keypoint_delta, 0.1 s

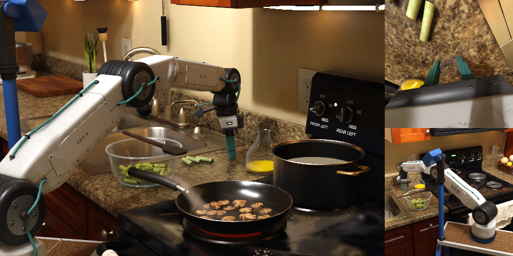R 106 544 1870, 9 100 0, -4 0 100, 41. Camera 559, -1 24 97, 100 2 0

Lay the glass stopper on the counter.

R500500500502500460499501540
